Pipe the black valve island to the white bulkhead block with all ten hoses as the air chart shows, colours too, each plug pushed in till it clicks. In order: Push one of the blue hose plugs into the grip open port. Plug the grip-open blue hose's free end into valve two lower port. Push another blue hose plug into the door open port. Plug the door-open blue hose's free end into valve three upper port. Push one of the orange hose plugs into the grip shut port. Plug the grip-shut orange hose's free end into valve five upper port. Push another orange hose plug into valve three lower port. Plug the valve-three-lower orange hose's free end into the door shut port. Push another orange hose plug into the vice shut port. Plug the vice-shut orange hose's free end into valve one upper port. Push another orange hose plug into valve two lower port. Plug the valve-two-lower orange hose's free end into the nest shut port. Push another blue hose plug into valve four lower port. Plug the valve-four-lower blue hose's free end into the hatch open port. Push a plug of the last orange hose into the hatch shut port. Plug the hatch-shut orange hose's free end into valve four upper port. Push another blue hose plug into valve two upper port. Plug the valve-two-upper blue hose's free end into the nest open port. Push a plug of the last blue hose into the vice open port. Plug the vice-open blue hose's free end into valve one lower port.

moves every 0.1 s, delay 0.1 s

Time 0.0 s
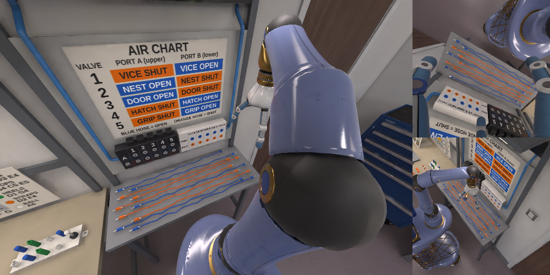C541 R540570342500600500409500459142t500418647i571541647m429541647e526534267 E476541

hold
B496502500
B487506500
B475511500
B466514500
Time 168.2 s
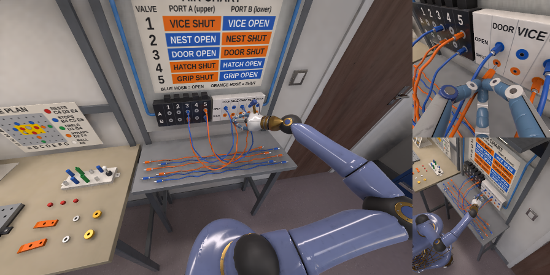C541 R533600396430536562571548552001t500493647i508505647m493507648e607587283 E490541

R495504505500500500500
R497503503
R499503503
R499502502
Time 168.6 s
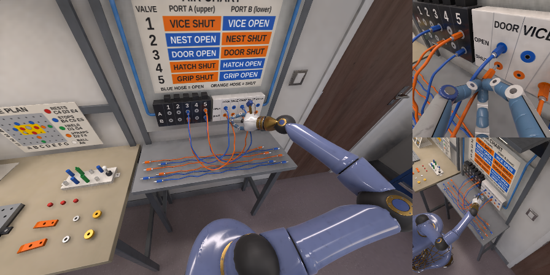C541 R531602398430535562571548552001t500493647i508505647m493507648e606587285 E490541

hold
hold
hold
hold
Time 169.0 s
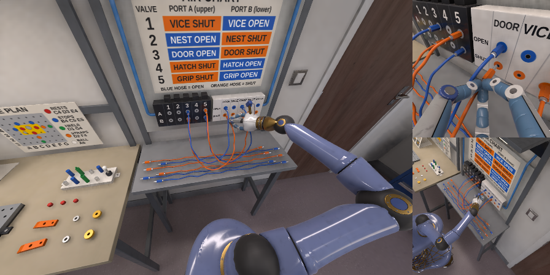C541 R531602398430535562571548552001t500493647i508505647m493507648e606587285 E490541

R498500505496501499500
R497500509492503499500
R497501508493502499500
R498502504
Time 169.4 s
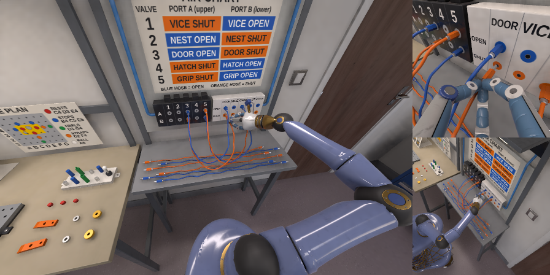C541 R530603400432540561572551547001t500493647i508505647m493507648e603582287 E490541

R499502503
R498502503
R498502503
R498502503
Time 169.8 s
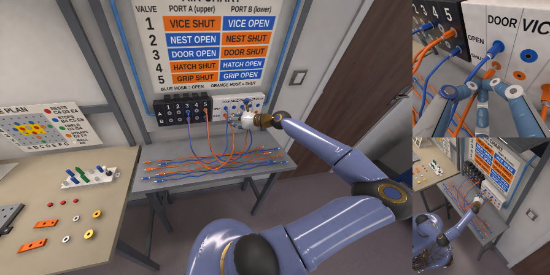C541 R529604402432541561572551546001t500493647i508505647m493507648e603582289 E490541

hold
R499500503
R499500504
R499500504
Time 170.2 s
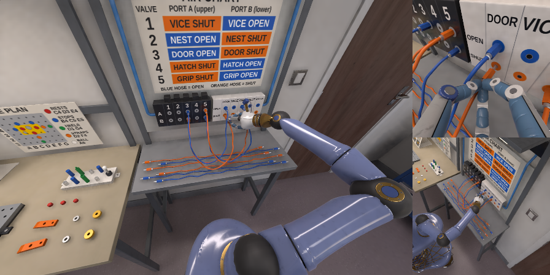C541 R529604403432541561572551546001t500493647i508505647m493507648e603582290 E490541

hold
Ri499498499
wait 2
R499500506
R498500510i499499500e499505510
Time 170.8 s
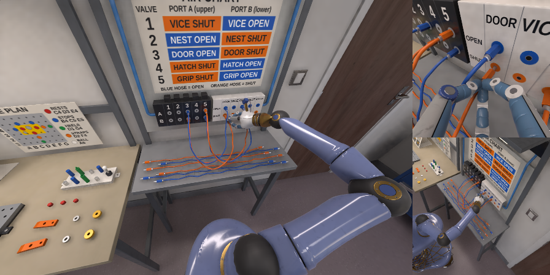C541 R529604403432541561572551546001t500493647i508505647m493507648e602582291 E490541

R498500512e498505512
R498500513e496502512
R497500515i499498499
R496501517
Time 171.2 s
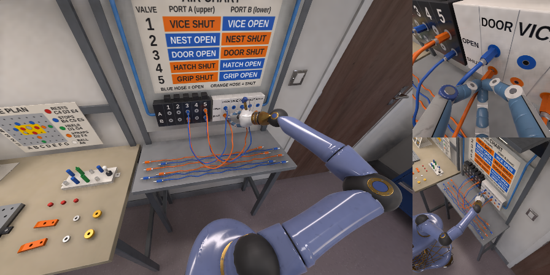C541 R528604407432541560572551546000t500493647i507505647m493507648e601584295 E490541

R498501514
hold
R498501506
R498502501
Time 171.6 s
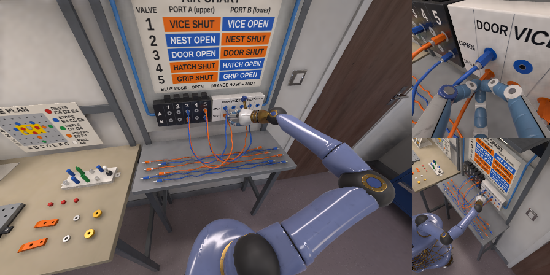C541 R528604409432542560572551547000t500492647i505503645m492504648e601584296 E490541

R499502497
R499501495
hold
hold
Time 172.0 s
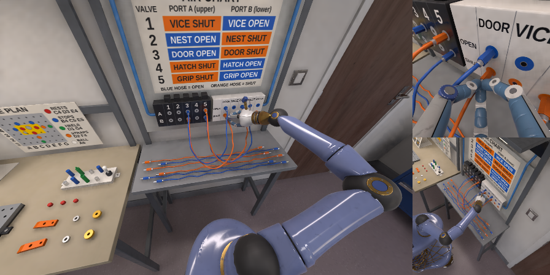C541 R529604406432541561572551546000t500493647i507505647m492504648e602583293 E490541

hold
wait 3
Rt500495500i503501500m498502499
R499500500t500488499i508504500m492505498
R500500500t500486499m491506498
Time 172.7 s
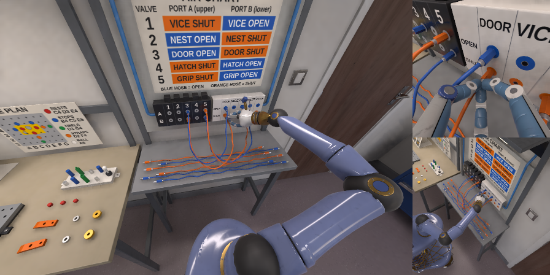C541 R528604406432541561572552546006t500490646i509506646m490506647e602583293 E490541

R501500498t500487499m492505498
R504498495t500491500m497502500
R508494490m500500501
R520487480t500497501m502499501
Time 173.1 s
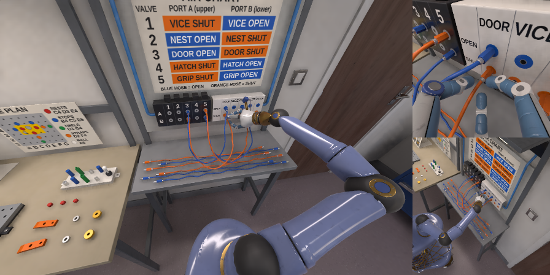C541 R530603404432541561572551546023t500478645i515509647m483510646e603583291 E490541

R530481471t500499502
R532481470t500501502
R526484476t500504501m500499500
R515491487t500505500
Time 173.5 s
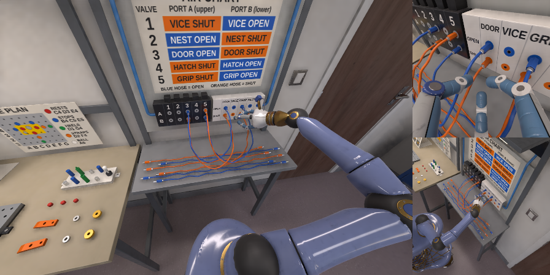C541 R542596393432541561573551546022t500478647i515509647m485509646e606583278 E490541

hold
R501500500
Rt500501500
hold
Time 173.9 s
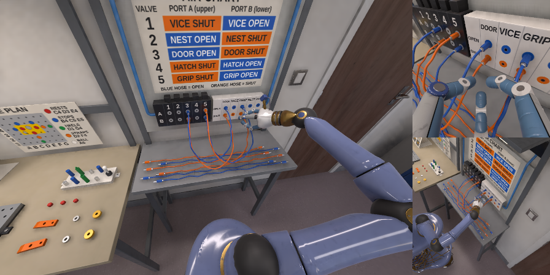C541 R544595392432541561573551546019t500482647i515509647m484509646e607584277 E490541

hold
hold
hold
hold
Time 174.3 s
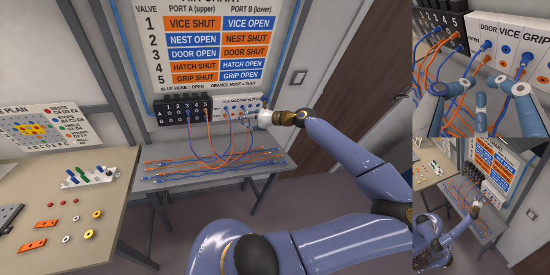C541 R544595392432541561572551546019t500482647i515509647m484509646e607584277 E490541

hold
hold
R504497495499502498500t500499500i501501500m499501501
R510496490498505495500e495485485
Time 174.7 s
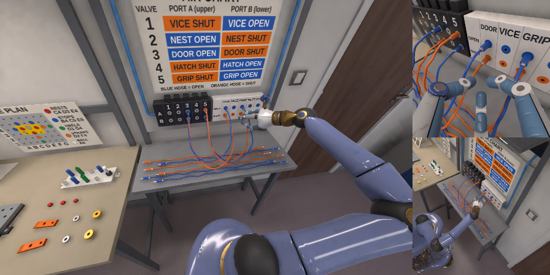C541 R544595391433542561573551545020t500482647i515509647m484509646e606583276 E490541

R515496486497508492500e491478478
R519499486496510490500
R522503487495511488500
R524507489495512487500
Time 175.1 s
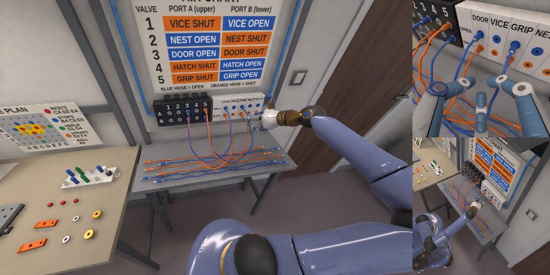C541 R553595386448554567585542532021t500481647i516509647m484510647e601572265 E490541

R525510492495512487500
R526514494495512487500
R527517498495513487500
R526521500494513487500e472472499
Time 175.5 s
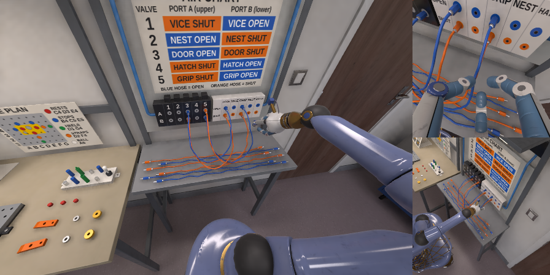C541 R564601384472566570595527514021t500481647i516510647m484510647e591560259 E490541

R524523503495513487500
R524526505495513487500
R523529506495513487500
R522531507495513487500
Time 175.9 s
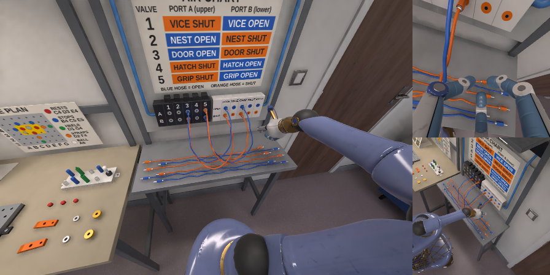C541 R575612385497574568599509494021t500481647i516510647m484510647e578548264 E490541

R519533509495513487500
R516533510495513486500e454482541
R513533510495513486500e460489542
R510533509496513487500e474498542
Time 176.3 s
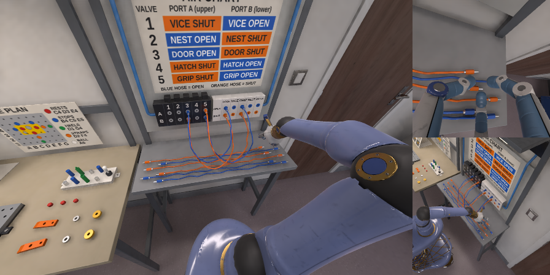C541 R583627389522577560597490477022t500481647i516510647m484510647e561541279 E490541

R505534509496513487500e492507540
R499534509495513487500e507515540
R488529508496512487500e513520538
R477523506497510489500e513521535
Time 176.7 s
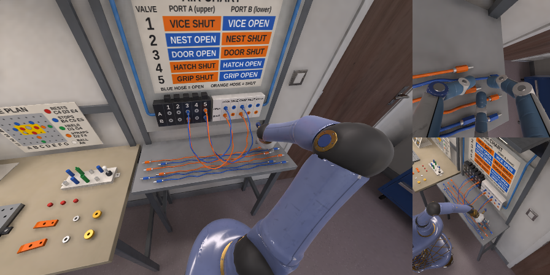C541 R584640392546574549588471462022t500481647i516510647m484510647e562546295 E490541

R467514504498506493500e518522527
R462507502e542535521
R468502500e551543517
R478499501e540541515
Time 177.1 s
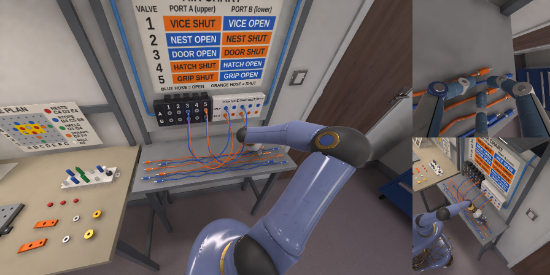C541 R570644393552572545584466458022t500481647i516510647m484510647e576559304 E490541

R487499501e520525510
R495500501
hold
hold
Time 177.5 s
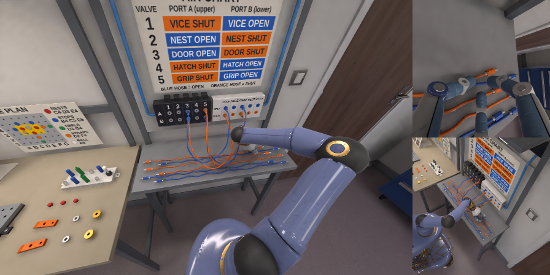C541 R567644393552572545584466458022t500481647i516510647m484510647e581566307 E490541

hold
hold
hold
R505501502t500501500i500499500m501499500
R511502504500499500500
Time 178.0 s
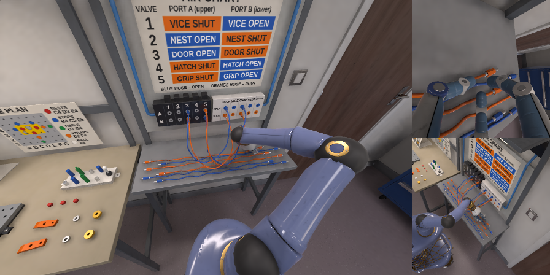C541 R568644393552572545584465458021t500481647i516509647m484509647e581566307 E490541

R515503506
R515503506500499500500
R516502507500499499500
R517502507501498500500
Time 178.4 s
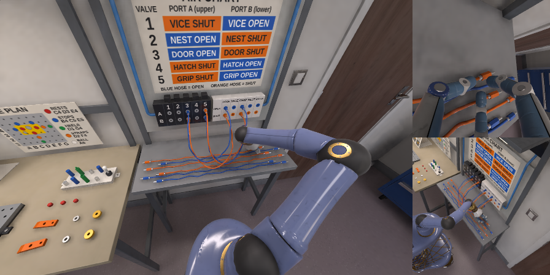C541 R574645395552572545584465459020t500482647i516509647m484509647e584568305 E490541

R516503507
R515504507500499500500
R509507508
R502510509
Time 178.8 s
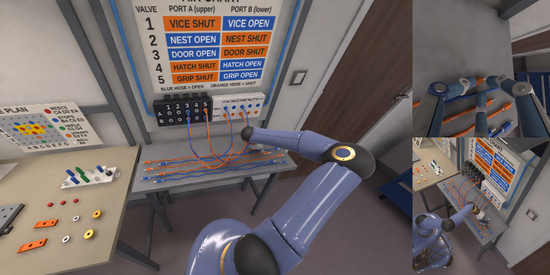C541 R580647399551572547585465461020t500482647i516509647m484509647e586570305 E490541

R497507512
R495502514
R496500513
R496499511
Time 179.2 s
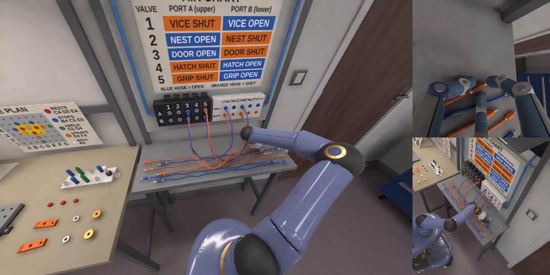C541 R579649404551572547585465460020t500482647i516509647m484509647e585573310 E490541

R498499506
hold
R500500500
hold
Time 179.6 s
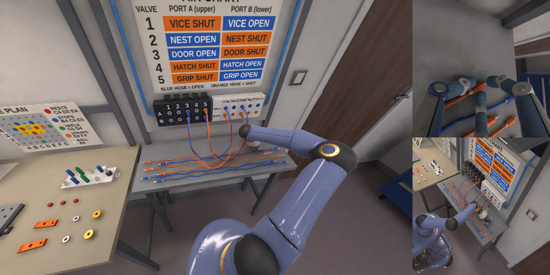C541 R578649406551572547585465461020t500482647i516509647m484509647e585574311 E490541

hold
hold
R495499497500497500500
R489499493500494500500
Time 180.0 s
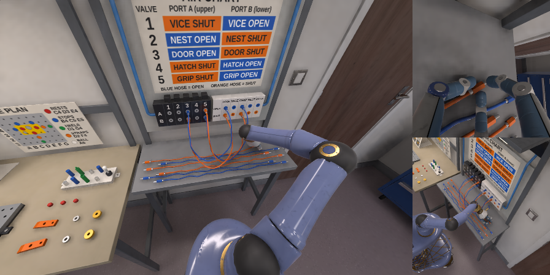C541 R577649406550572548586465462020t500482647i516509647m484509647e585573311 E490541

R488502492500494500500
R491506494500495500500
R495508497500497500500
R498507499
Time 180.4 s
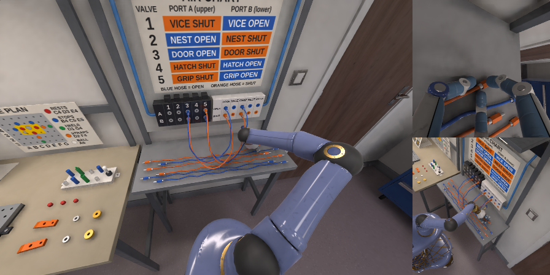C541 R573651403547572551588466468020t500482647i516509647m484509647e586573309 E490541

R500505500
hold
Rt500497501m499500500
hold
Rt500500501i497499500m502498500
Rt500503501i495498500m504497500
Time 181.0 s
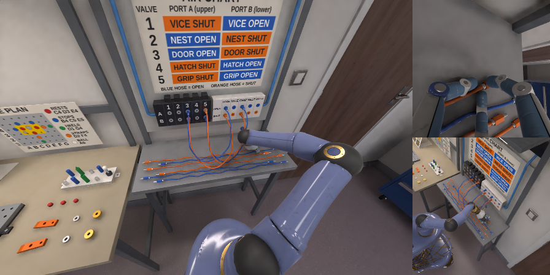C541 R573651403546572552588466468015t500486646i515508647m487509647e586573309 E490541

hold
Rt500503501i495497500m504497500
Rt500503501i495497500m504496500
Rt500504501i495497500m505496500
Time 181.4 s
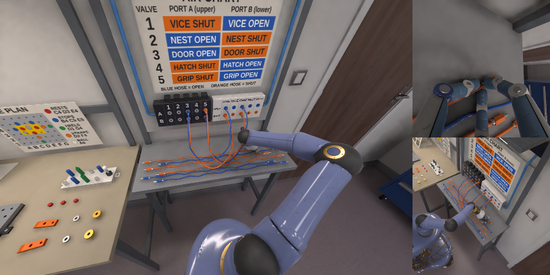C541 R573651403546572552588466468007t500490646i510506647m490508648e586573309 E490541

Rt500504500i495497499m505495499
Rt500500499i499499499m506494499
Rt500502499i497498498m504495497
Rt500508496i491495495m511492493
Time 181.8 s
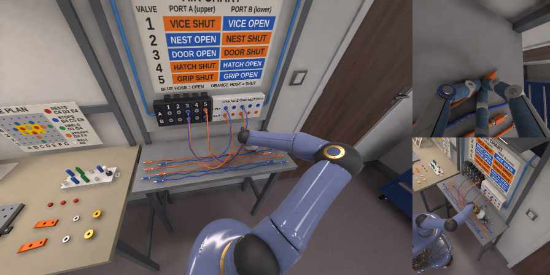C541 R573651403547572552588466468003t500490647i507504647m492506649e586573309 E490541

R500501500t500510496i490494494m511492492
R500498500t500508497i492496496m510493494
R500493500t500507497i493496496m509493494
R499487499
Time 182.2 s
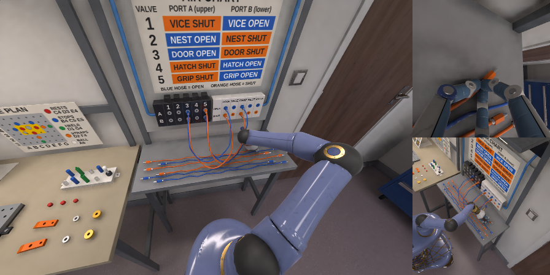C541 R573650403547572552588466468000t500492647i504503645m493507648e586573309 E490541

R498483498i494496497m510492494
R498487498t500508496i494496497m511491493
Ri493496496m512490492
Rt500510495i492495495m513490491
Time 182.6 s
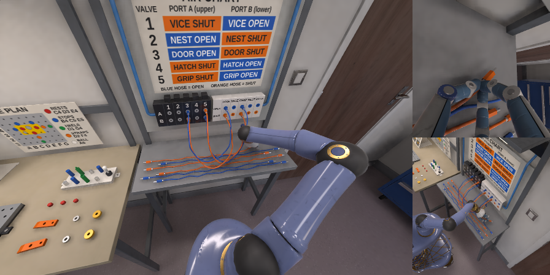C541 R573646402547572552588466468000t500492647i503502645m493507648e585570307 E490541

Rt500511494i491494493m514489490
Ri490494493m515488489
Rt500512494i504502502
hold
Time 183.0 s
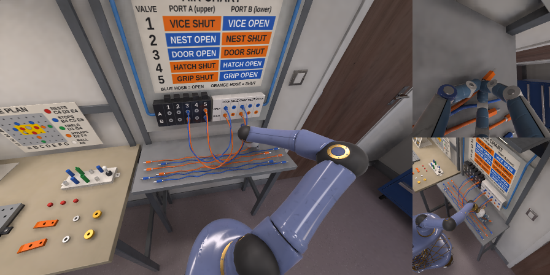C541 R573646402547572552588466468000t500492647i503503645m493507648e585570307 E490541

hold
Rt500511494
hold
hold
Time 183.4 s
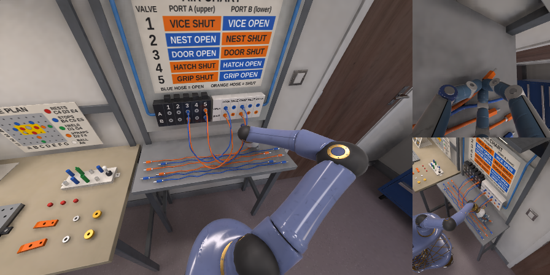C541 R573646402547572552588466468001t500493647i507505647m493507648e585570307 E490541

hold
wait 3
R511500500
R523499499500499500500
R533492497500496500500
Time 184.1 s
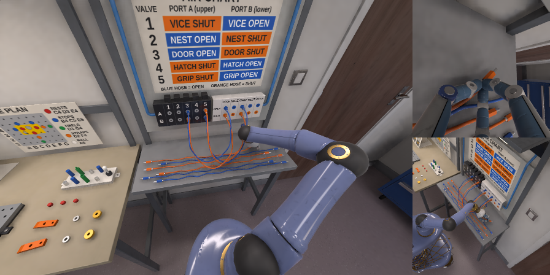C541 R577646402546572552588466469001t500493647i507505647m493507648e587570305 E490541

R534483495500492500500
R526468489501487499500
R515457483501484499500
R504450480501483499500
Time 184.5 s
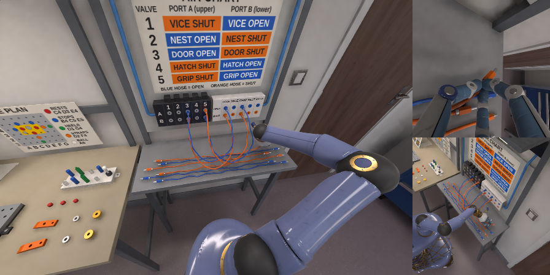C541 R588634398538571559592465483001t500493647i508505647m493507648e592565289 E490541

R496449480501483500500
R490450480501483500500
R485451480501484500500e504498462
R480452482501485500500e506503470
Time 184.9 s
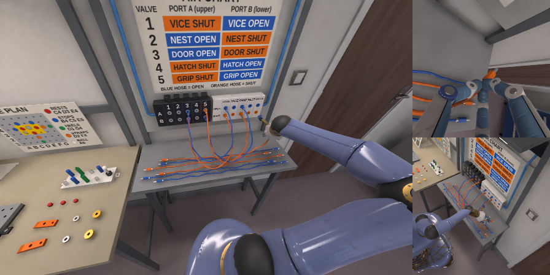C541 R585615391525570567593465502001t500493647i508505647m493507648e592561270 E490541

R476454483501485500500e506506477
R471456485501485500500e505506484
R466460487501485501500e505506492
R459466491500485500500e503503501
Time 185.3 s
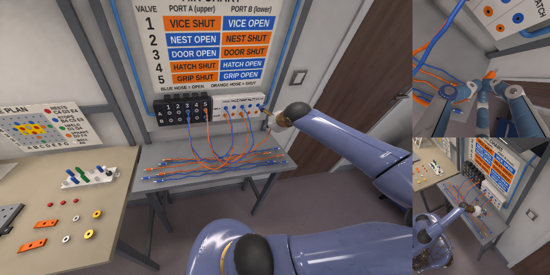C541 R574596384510568572591464521001t500493647i508505647m493507648e594562263 E490541

R454474496500485500500e502502510
R450489506501485500500e501501519
R451503515501486501500e499500526
R457518523501488500500e498501531
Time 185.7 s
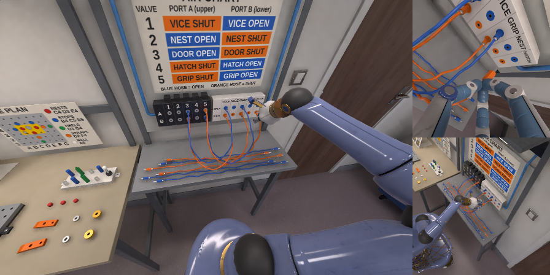C541 R555587384495567574584463539001t500493647i508505647m493507648e593562269 E490541

R465527527500490500500
R474529527500492501500
R482525524501494501500
R490518519501496500500
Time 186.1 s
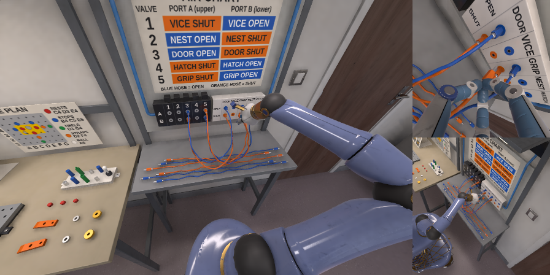C541 R541598395486567573578463550001t500493647i508505647m493507648e592563282 E490541

R495512514500497500500
R498506508
hold
hold
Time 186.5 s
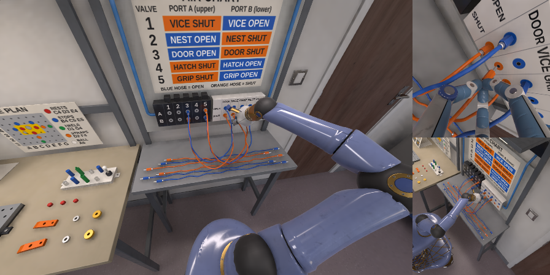C541 R539602400483567572577463553001t500493647i508505647m493507648e592564286 E490541

hold
R499500504501502500500
R499500507501504500500e495497505
R499501506e497499506
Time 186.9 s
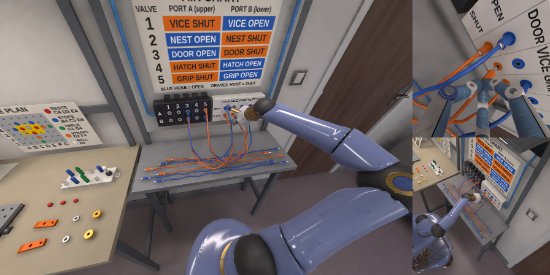C541 R539602402485566573578463550001t500493647i508505647m493507648e591563287 E490541

R501502504
R501502503
R501502503
R501501503
